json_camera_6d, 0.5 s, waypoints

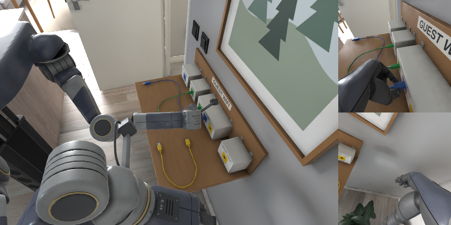R 12 203 377, 0 64 77, 100 7 -5, 96, tips 15 -12 123, 21 106 124, 4 106 125, -13 107 122, -28 104 102. L 149 25 915, 49 42 77, 39 68 -62, 2, tips 13 -35 124, 16 -60 125, 7 -45 62, -10 -43 56, -22 -42 51. Base. Camera 766, 0 -64 -77
{"right": {"position": [0.012, 0.203, 0.377], "rotation": [0.084, -0.768, 0.635, 0.996, 0.067, -0.052], "gripper": 0.096, "thumb": [0.015, -0.012, 0.123], "index": [0.021, 0.106, 0.124], "middle": [0.004, 0.106, 0.125], "ring": [-0.013, 0.107, 0.122], "little": [-0.028, 0.104, 0.102]}, "left": {"position": [0.149, 0.025, 0.915], "rotation": [0.784, -0.598, -0.168, 0.387, 0.681, -0.622], "gripper": 0.002, "thumb": [0.013, -0.035, 0.124], "index": [0.016, -0.060, 0.125], "middle": [0.007, -0.045, 0.062], "ring": [-0.010, -0.043, 0.056], "little": [-0.022, -0.042, 0.051]}, "base": [0.000, 0.000, 0.000]}

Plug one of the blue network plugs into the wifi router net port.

{"right": {"position": [0.012, 0.202, 0.377], "rotation": [0.084, -0.768, 0.635, 0.996, 0.067, -0.051], "gripper": 0.096, "thumb": [0.015, -0.012, 0.123], "index": [0.021, 0.106, 0.124], "middle": [0.004, 0.106, 0.125], "ring": [-0.013, 0.107, 0.122], "little": [-0.028, 0.104, 0.102]}, "left": {"position": [0.148, 0.026, 0.916], "rotation": [0.784, -0.598, -0.166, 0.388, 0.681, -0.621], "gripper": 0.012, "thumb": [0.014, -0.026, 0.124], "index": [0.015, -0.069, 0.125], "middle": [0.007, -0.045, 0.065], "ring": [-0.010, -0.043, 0.057], "little": [-0.021, -0.041, 0.052]}, "base": [0.000, 0.000, 0.000]}
